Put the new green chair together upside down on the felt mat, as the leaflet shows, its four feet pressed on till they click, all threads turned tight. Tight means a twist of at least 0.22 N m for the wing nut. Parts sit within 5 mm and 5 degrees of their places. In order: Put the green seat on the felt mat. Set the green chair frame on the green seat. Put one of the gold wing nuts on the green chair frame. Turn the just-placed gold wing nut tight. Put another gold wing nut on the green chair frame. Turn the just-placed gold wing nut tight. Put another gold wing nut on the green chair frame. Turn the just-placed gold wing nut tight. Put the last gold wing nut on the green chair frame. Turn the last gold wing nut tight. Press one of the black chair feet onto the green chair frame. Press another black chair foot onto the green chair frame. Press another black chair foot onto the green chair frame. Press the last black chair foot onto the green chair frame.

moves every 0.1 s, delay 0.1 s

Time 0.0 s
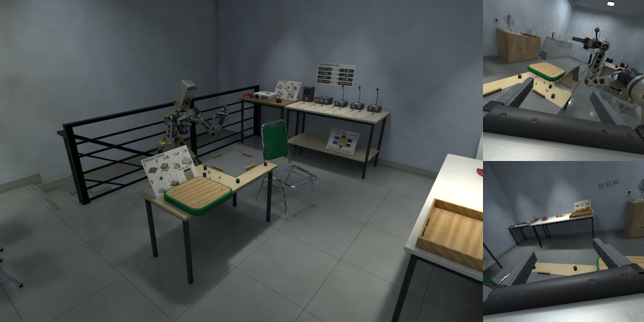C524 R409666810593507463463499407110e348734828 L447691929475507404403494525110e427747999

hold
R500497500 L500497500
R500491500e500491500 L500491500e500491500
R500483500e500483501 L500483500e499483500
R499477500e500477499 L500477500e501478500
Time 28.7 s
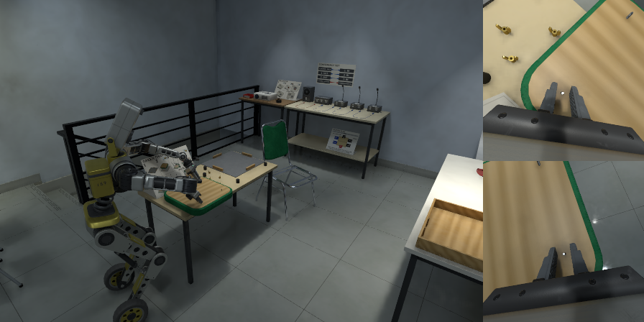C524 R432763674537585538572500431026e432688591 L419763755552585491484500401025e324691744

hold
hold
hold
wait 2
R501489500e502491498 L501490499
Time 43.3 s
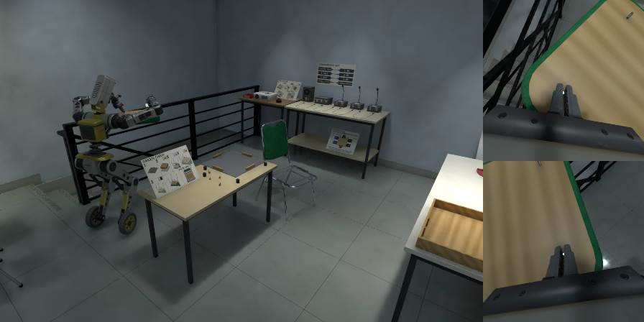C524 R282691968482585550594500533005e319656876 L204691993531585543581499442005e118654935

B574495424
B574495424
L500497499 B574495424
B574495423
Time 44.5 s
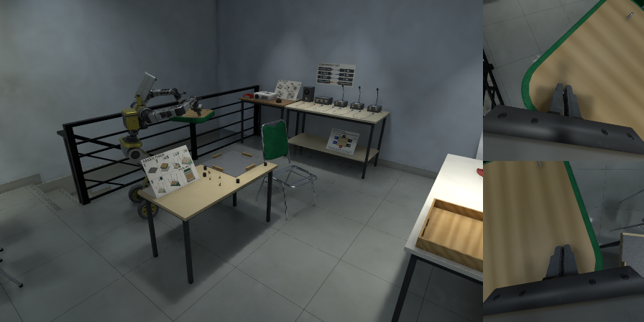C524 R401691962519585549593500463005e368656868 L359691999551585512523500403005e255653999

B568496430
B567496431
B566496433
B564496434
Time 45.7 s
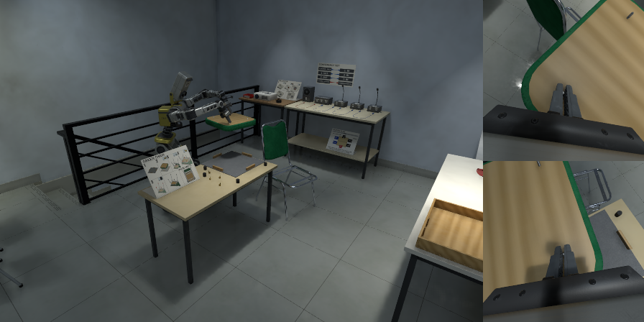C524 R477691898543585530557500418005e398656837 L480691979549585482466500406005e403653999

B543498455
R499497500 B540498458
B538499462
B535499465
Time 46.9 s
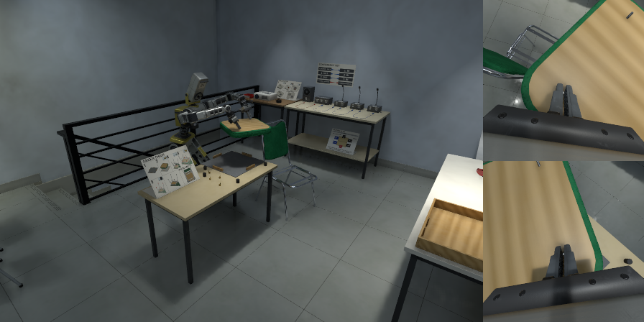C524 R498691853550585516531500405005e405656816 L524691930542585468440500420005e472654999

R499497501 B505500495
hold
hold
hold
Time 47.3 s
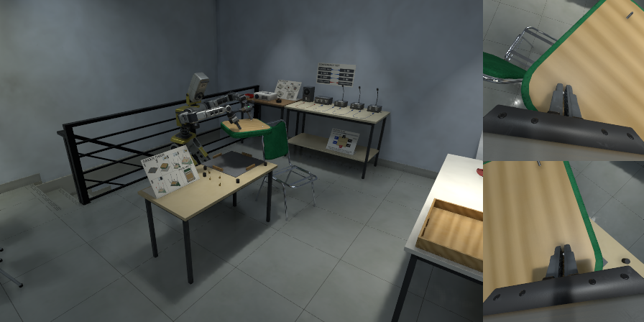C524 R499691851550585516530500405005e405656815 L526690928542585468439500421005e476654999

hold
hold
R497509496500497500500 L490509499500497500500
R495520491500494500500 L480521496499494500500
R494530487500492500500 L472531493499493500500
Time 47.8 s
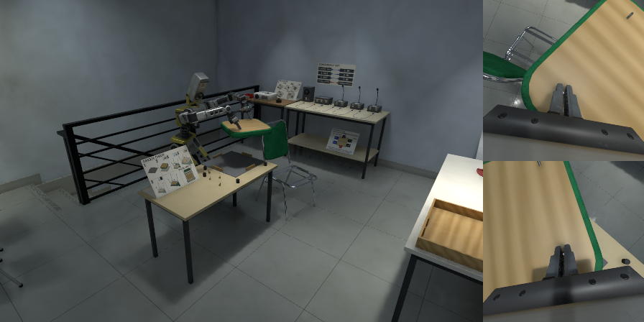C524 R498694850549585518533500406005e404659813 L523694927543585469442500419005e476655999

R493534486500491500500 L468535493500492500500
R492536486500491500500 L466538492500491500500
R493536486500491500500 L466537491500490501500
R493536486500491500500 L466538491500490501500e509509479
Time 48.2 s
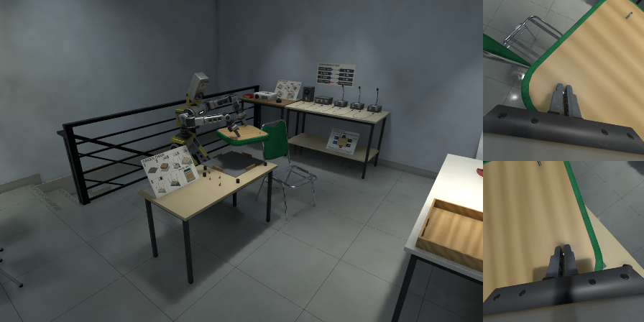C524 R495710843547585524546500411005e400668810 L509711923547585474453499412005e479659999

R494536487499490500500 L466538491500490500500e509509474
R493536488499490500500 L466538490500491500500e510515471
R493536488500491500500 L466537490500491501500e509518466
R493536488500491500500 L465537489500490501500e508520463
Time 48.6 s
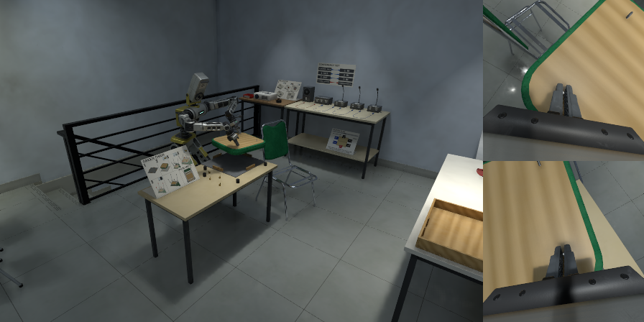C524 R493725838543585529557499418005e399673810 L496726919550585481465499406005e482663999

R493536489500491500500 L466537489500490500500e505525460
R494534490499491500500 L469536490500491500500e502526461
R495532492499492500500e502508502 L474533491500493500500e499526467
R497526495e505510503 L483528494500495500500e498522477
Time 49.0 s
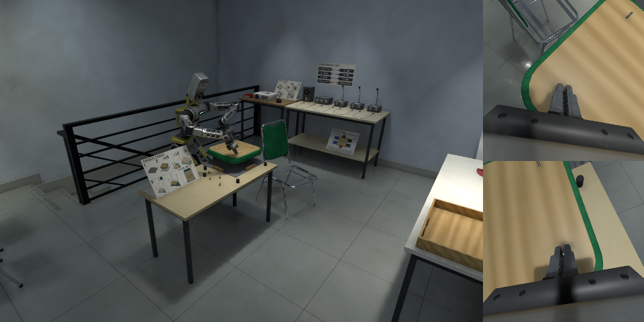C524 R491743833538586535568499427005e399681810 L482744914551585488479499402005e485674982

R498521497500498500500 L492523498e498515489
R499518499500499500500 L497518500
R499516500 L498517501500500501500
R499513500 L499513501
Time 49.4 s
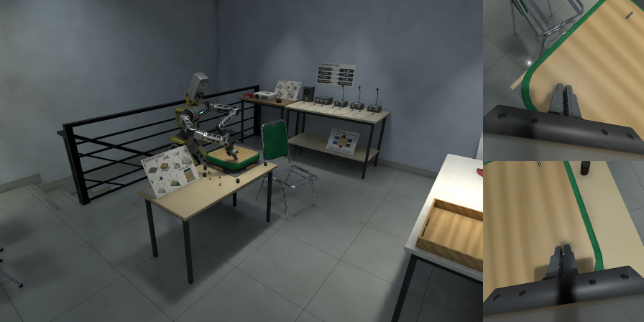C524 R490754832536586537572499430005e401686811 L477755912552585490483498401005e484682975

R499510500 L499511501
R499509499 L500510501
R500508499 L499509501
R500504500 L499505501
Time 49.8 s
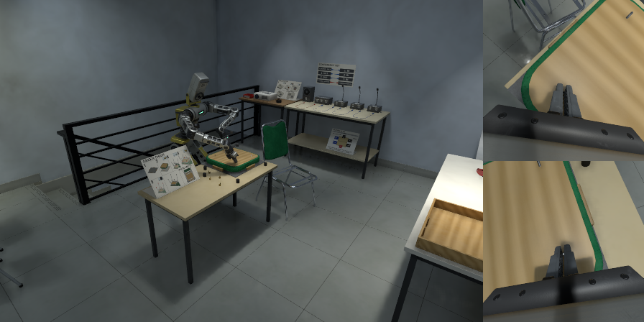C524 R490760832536586536572499430005e402689812 L477761912551585489483498401005e483686975

hold
hold
R500500501499500500521 L500505502500500500521
hold
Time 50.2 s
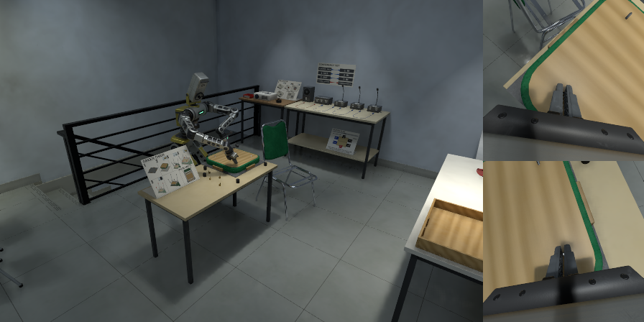C524 R490762832537586536571499430005e402690813 L477762912552585490483498401005e483687975

hold
hold
R498495499 L499497502
R496485497 L496487502
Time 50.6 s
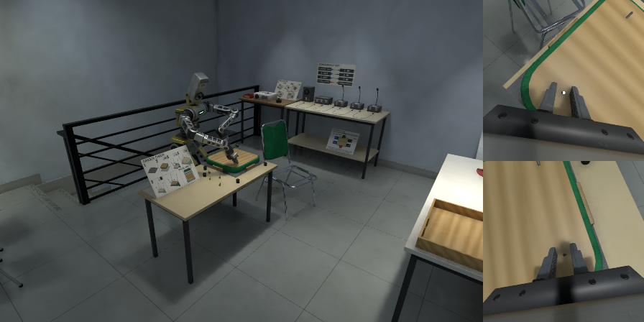C524 R490762832537586536571499430026e402689813 L477762912553584490483498401026e483687974

R496478495 L494479501e503486502
R496479496 L494478501e502486500
R497486498 L496485501e501491500
R499493499 L498494501e500496499
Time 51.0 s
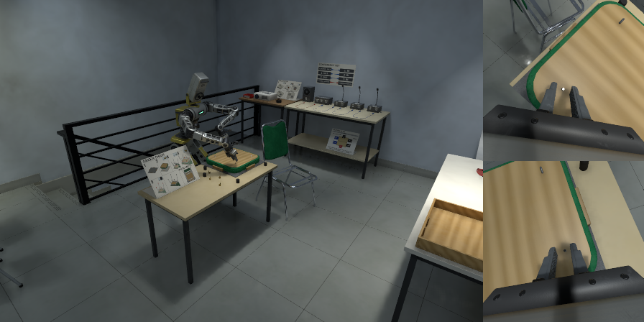C524 R488754830537586536571499430026e399686811 L475755913552585490483498401026e484683975

hold
L500500500
hold
hold
hold
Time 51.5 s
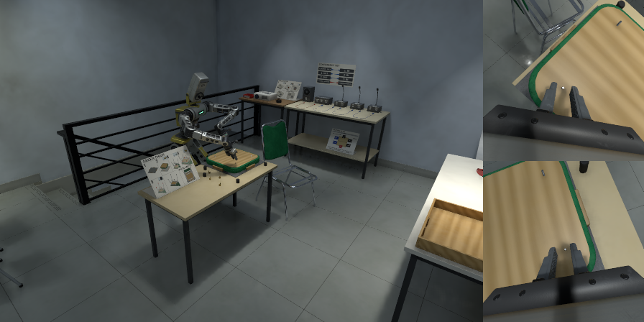C524 R488752830537586536571499430026e399685810 L475754913552585490483498401026e484682975

R501501500
hold
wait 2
R507498505502499497500 L511498507497501500500
R515496511503499494500 L523496515494503501500
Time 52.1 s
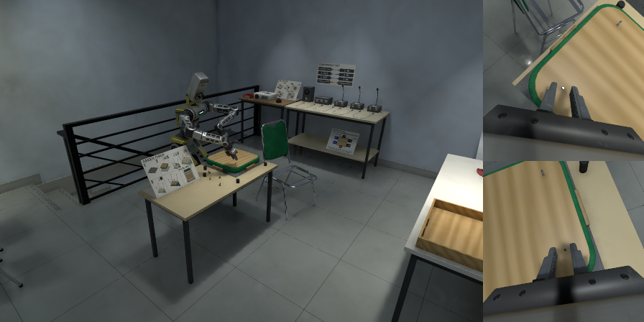C524 R488752830537586536571499430026e399685810 L475754913552585490483498401026e484682975

R524494519504498490500 L533497520493504503500
R531492524506498487500 L539499522492505505503
R532491529508498485500 L542502524491505506500e491489560
R532490532508499484500e511513508 L541504525491504507500
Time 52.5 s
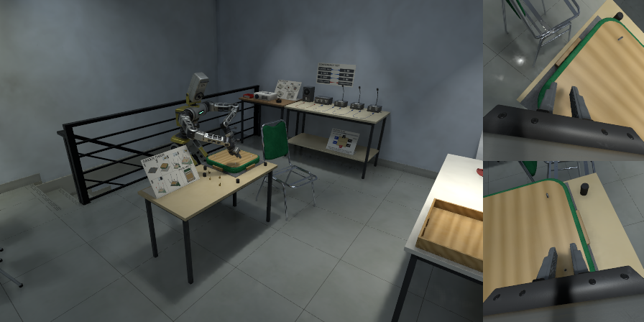C524 R498750838547577543573493432026e403689813 L488752921548585478478487403029e483678997

R530490535509499484500 L539507525491504508500
R527490537510500483503 L538510527490503509500
R523493539512501483500 L535515529489502509500
R519491539513502483500 L533515528489502508500
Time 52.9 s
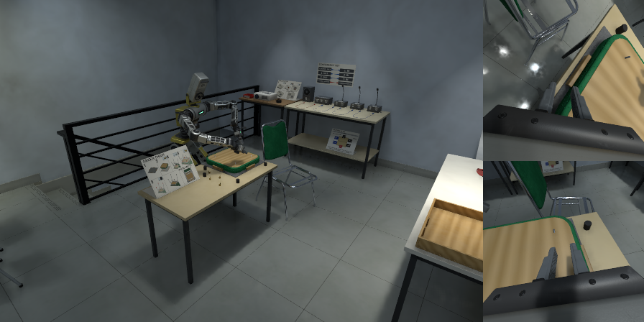C524 R511746854563557553571485431029e407697817 L506756933535586463475471408029e477675999

R511492535513504484500e500519509 L528516528490501507500e490506516
R505494530513505486500e490536516 L525516526490500505500e489516516
R500494526513507487500 L520519528490500505503e488525515
R492496522514509487503 L518523532490499505500e485529516
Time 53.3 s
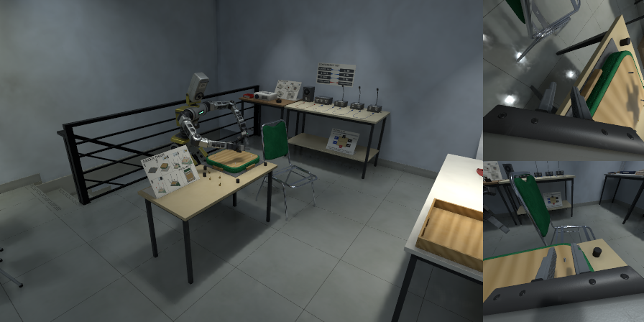C524 R517742870576529558564483425029e406710823 L519763946526582449479454414029e472679999

R485493517514510487500 L514526534489497504500e482533515
R475494510515512489500 L508528536489496503500
R468492500514514490500 L501528537489494500500
R462494491512515491500 L493529536489492498500
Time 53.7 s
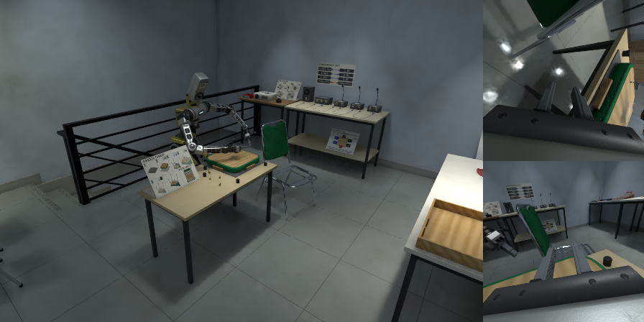C524 R510739877587502548548491413032e392731835 L525774961523575438486439422032e465693999

R462494487510514493503 L486525533491491495503
R468495487507511496500 L481517526495491492500e471512519
R473496488505509497500 L479511520497491491500e471507518
R476497489504507497500 L479507515497492491500e470509516
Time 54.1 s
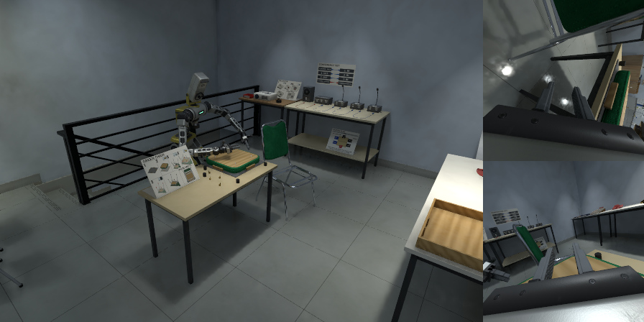C524 R495737872595488529529501404035e371742849 L520785975537564432491430429035e452702999

R479497491503506498500 L480502510498494491500e469509514
R483497493502505499500 L481498506500495491500
R484498493502504499500 L482496505500495491500
R484498493502504499500 L482496504500494491500
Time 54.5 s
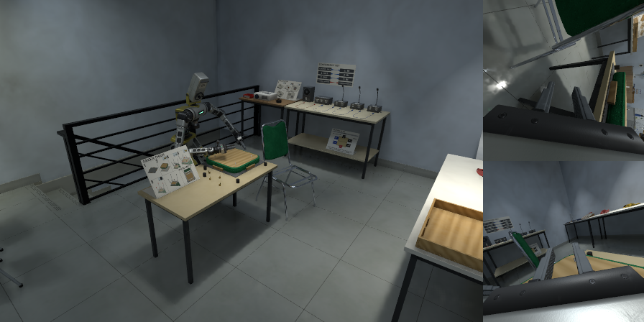C524 R485735868597484518519505402035e360744857 L511786980552556436489430430035e438706999

R482497492502505499500 L481492504501494490500
R478497489503506499500 L478485502501494487500
R475497488503506499500 L476480501502493485500
R471496487503507500503 L475475499503493483503
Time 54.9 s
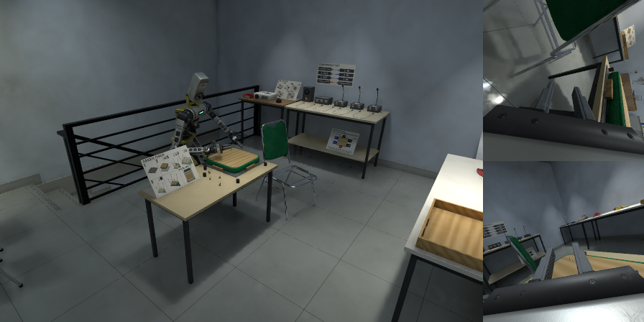C524 R477734863598482510512508401035e351744863 L502782981565548441484433428035e417714999

R465495485504509500500 L473467495504493480500
R461495484504510500500 L473459492505493478500
R460494484504509500500 L475454490506494478500
R460494484504509501500 L479452488506495479500
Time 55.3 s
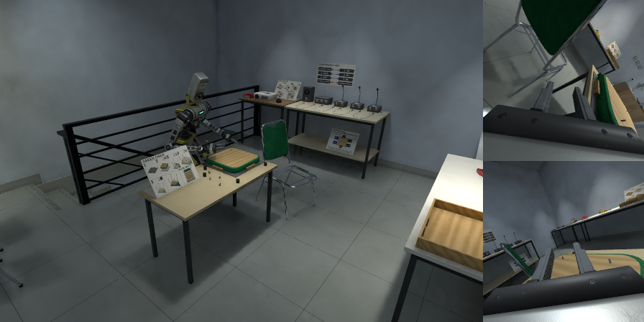C524 R462732857598483497499514401038e337739874 L490767980582530452475444421038e385722999

R460494484505510501500 L482451486505496479500
R460495485506509501500 L484449485505497479500
R462496486505508501500 L487448486505499480500e474498469
R469496488504507501500 L490452489504500482503e483497478
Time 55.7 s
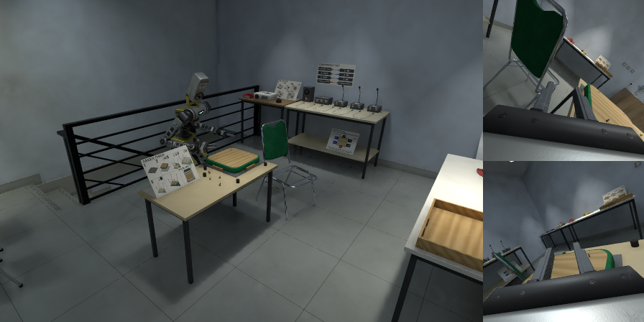C524 R444730850597486482485521403038e324730887 L481746975591507460465462414038e364723999

R480497492504506500500 L493463494502500485500e489499483
R489499496 L496476497500500490500
R495499499501501500500 L499489499
hold
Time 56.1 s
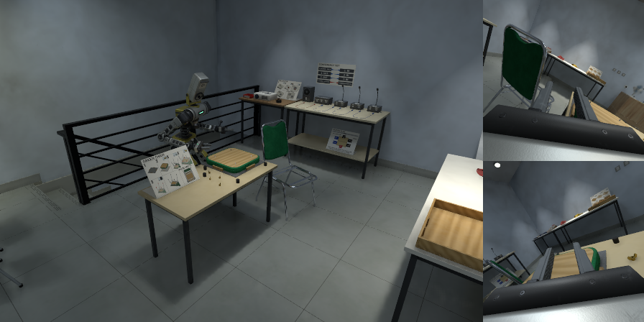C524 R434729846596488474477526406038e319724895 L478729972591489460459474413041e359722999

L500501500500500499500
L500501500
L500500500500500500500
hold
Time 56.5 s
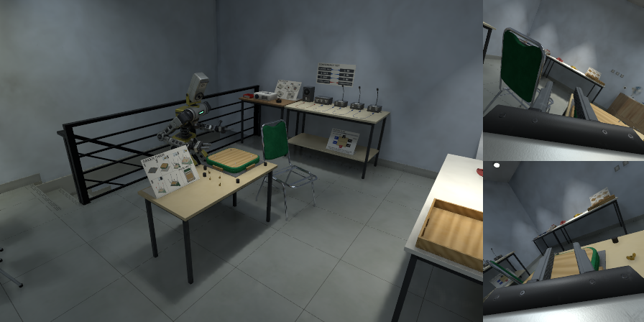C524 R433729846596488473477526406038e319723895 L478729972591488460459475413041e358722999

hold
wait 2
L501500500
L501501500
hold
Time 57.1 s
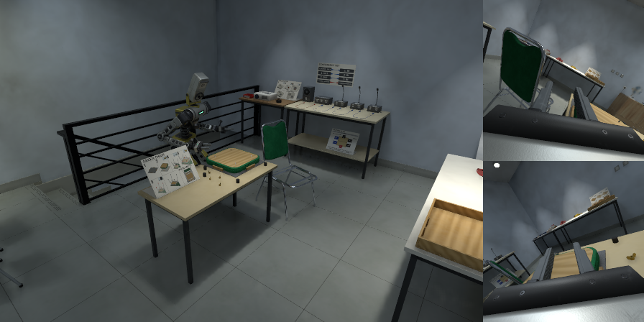C524 R433729846596488473477526406038e319723895 L478729972591488460458474413041e359722999

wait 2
B500500502
B499500507
B498500515
R500500500 B496500524
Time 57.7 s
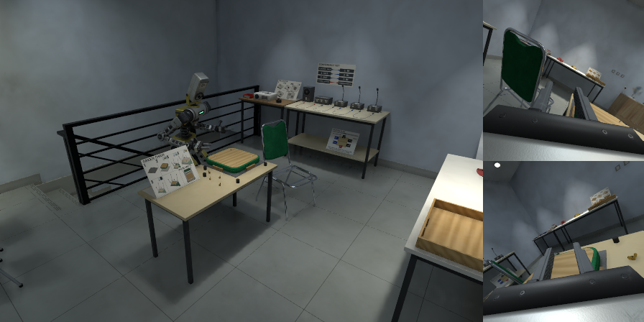C524 R434729846596488474478526406038e319723895 L478729973591488461459474412041e358723999

R501500500 B495500532
B495500540
L500500501 B494500547
B493499554
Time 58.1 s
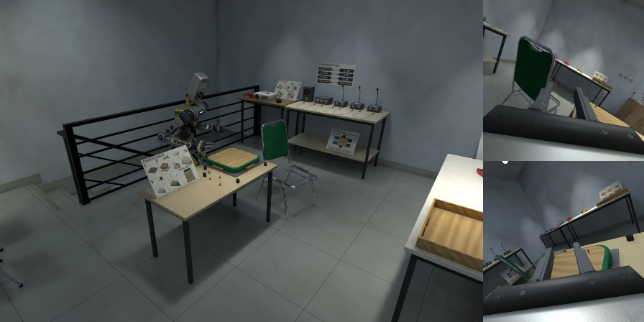C524 R441729853598488483487526404038e321723890 L472729983595488470468474409041e349723999

B492499560
B491500565
R500500501 B490500569
R500500501 B490499573
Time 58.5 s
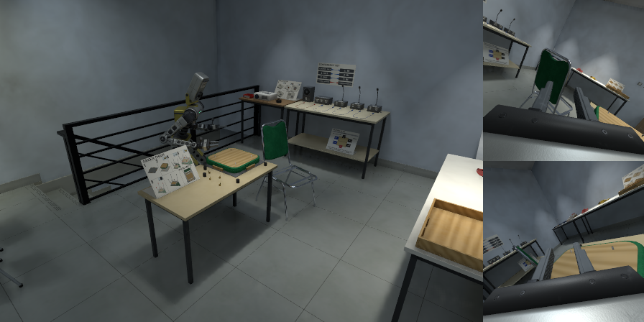C524 R452729866599488502505526404038e327723881 L458729999599488488485474404041e333722999

B490499577
L500500500 B490499579
B489499580
B489499580
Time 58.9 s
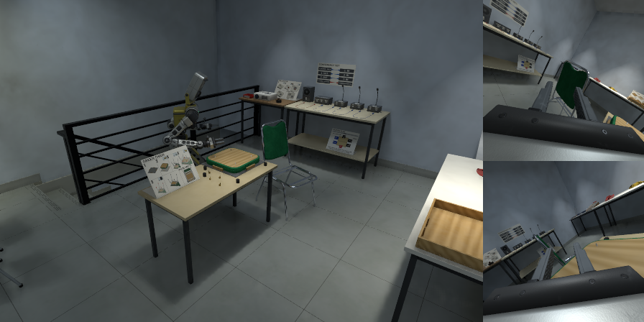C524 R462729886596488525527526407038e337723871 L437729999599488511508474404041e315722989

B489499579
L500500500 B490500578
B490500575
B490499572
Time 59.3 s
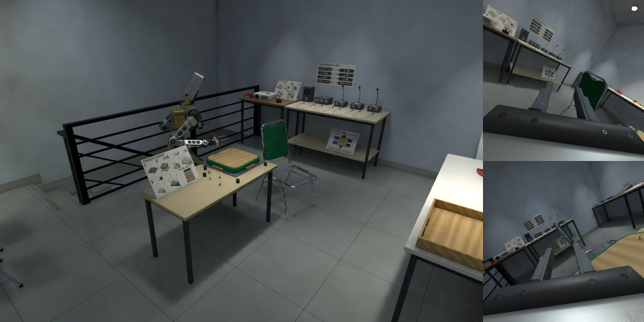C524 R467729909587488548549526417038e350723864 L410729999593488535531474409041e299722973

B491499568
B492499563
B492500558
B493500551
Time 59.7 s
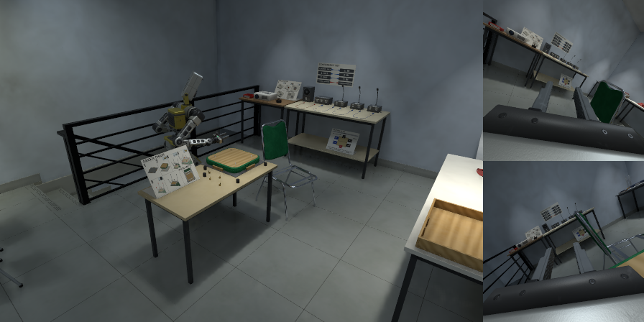C524 R466729929575488565566526429038e362723860 L385729999583488554550474417041e289722956

B494500544
L501500500 B495500537
R500500499 B496500529
B497500521
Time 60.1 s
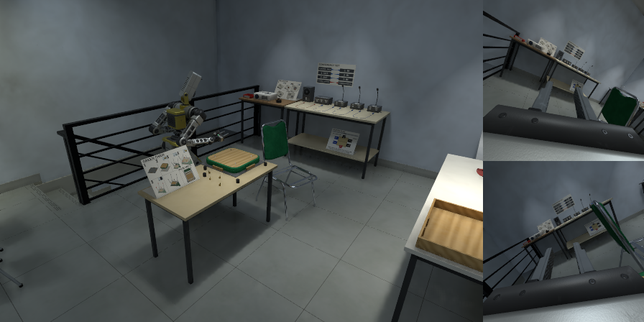C524 R464729942565488575575526439038e370723859 L368729999575488565561474425041e284722943

L501500500 B498500513
R500500499
hold
hold
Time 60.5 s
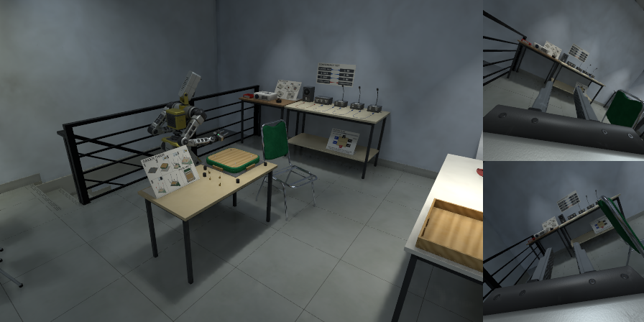C524 R463729945562488578578526443038e373723859 L363729999572488569565474428041e283723939

hold
hold
B502500500
B506500500
B511500500
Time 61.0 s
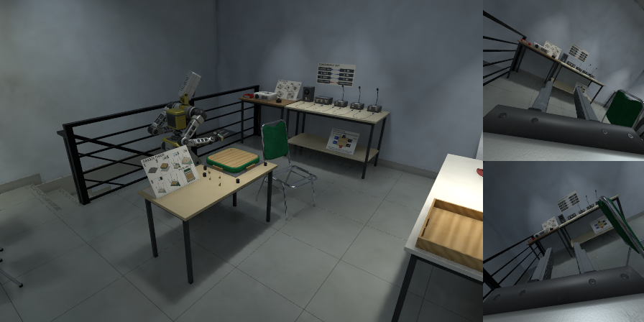C524 R463729946562488578578526443038e373723859 L364729999572488569564474428041e284723940

B517500501
B523500501
B528500501
B533500501
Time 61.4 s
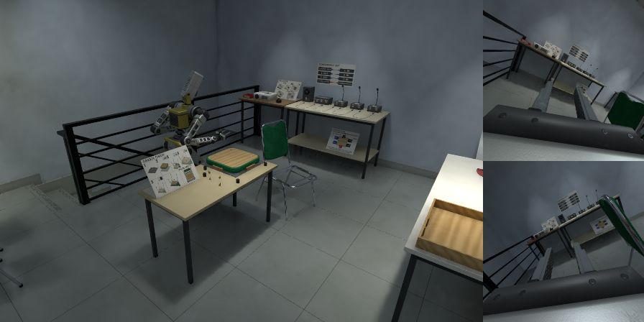C524 R469729952561488578578526443038e378723864 L369729999572488569565474428041e289723945

B538500501
B543500501
B548500501
B552500502
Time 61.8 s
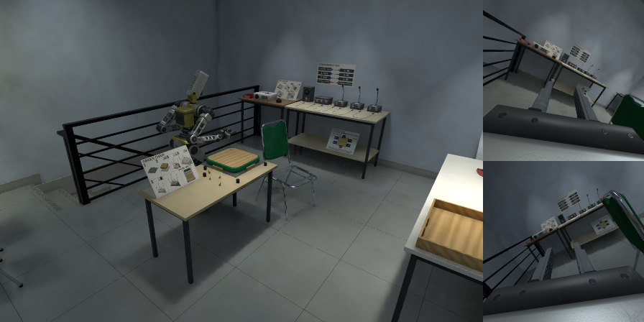C524 R481729966561488578578526443038e389723877 L381729999571488569565474428041e300723957

B555500502
B558500502
B561500501
B565500502
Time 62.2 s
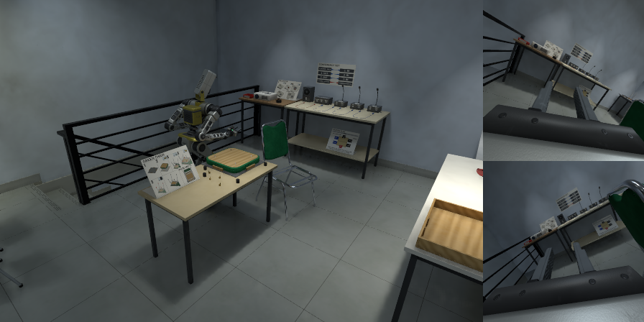C524 R497729985561488578578526443038e406723895 L397729999571488569565474429041e316723975

B567500502
B569500502
B570500502
B571501502
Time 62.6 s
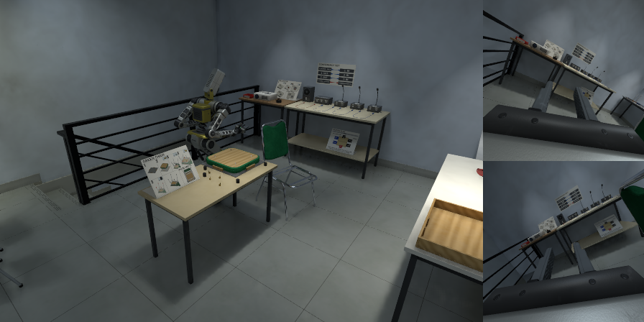C524 R517729999560488579579526444038e426723917 L417729999571488570566474429041e336723997

B572501502
B572500502
B571500502
B570500502
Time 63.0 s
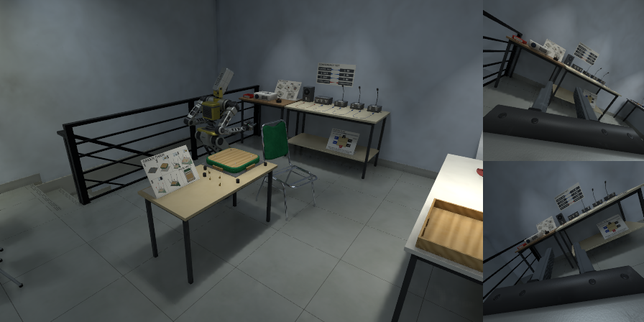C524 R539729999560488579579526444038e448723942 L437729999570488570566474429041e357723999

B569500502
B568500502
B566500502
B564500502
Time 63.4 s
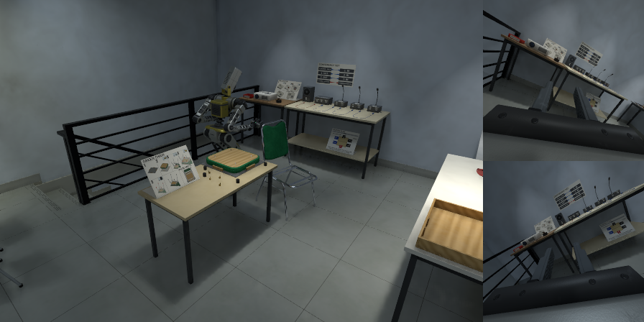C524 R559729999559488580579526445038e469723965 L457729999570488571567474430041e377723999

B560500502
B557500502
B553500501
B550500501
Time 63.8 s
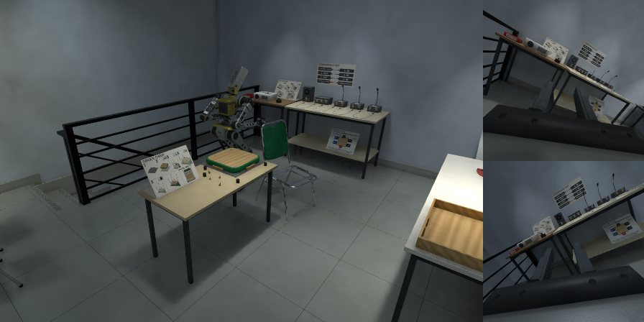C524 R576729999559488580580526445038e487723986 L474729999569488571567474430041e395723999

B545500501
B540500501
B536500501
B531500501
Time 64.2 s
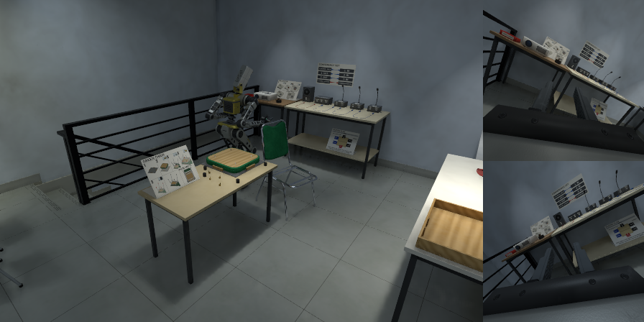C524 R588729999559488580580526446038e500723999 L486729999569488571567474430041e408723999

B525500501
B520500501
B515500501
B509500500
